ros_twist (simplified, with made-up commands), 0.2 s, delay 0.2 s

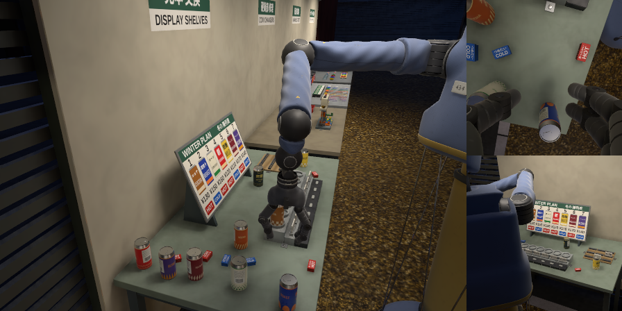R 843 -19 177, 0 -1 -100, -86 50 0, 63, tips 0 -44 176, 15 42 178, -15 42 178. Base. Camera 1284 726 797, -32 -87 -38, -94 35 -1

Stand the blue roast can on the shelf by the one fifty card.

twist: {linear: {x: 0.072, y: 0.185, z: -0.062}, angular: {x: 0.01, y: 0.02, z: 0.13}}
gripper: {position: 0.063}
thumb: {thumb_x: 0.000, thumb_y: 0.000, thumb_z: 0.000}
index: {index_x: 0.000, index_y: 0.000, index_z: 0.000}
middle: {middle_x: 0.000, middle_y: 0.000, middle_z: 0.000}
cmd_vel: {linear: {x: 0.000, y: 0.000}, angular: {z: 0.00}}
